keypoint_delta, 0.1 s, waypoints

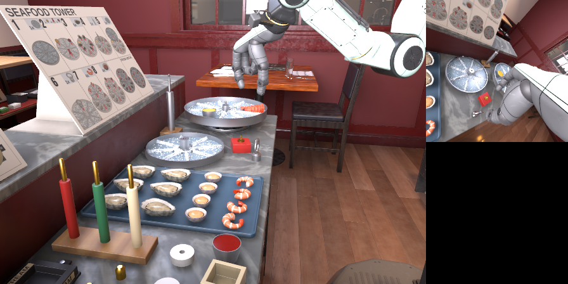R 98 180 872, 6 100 7, -55 -2 84, 37, tips 19 17 148, 20 95 150, 8 52 89, -13 49 80. Base. Camera 404, 0 36 93, 100 0 0

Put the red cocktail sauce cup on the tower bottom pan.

R490494439498500504496501491t500500500i500500500m500500499r500500500
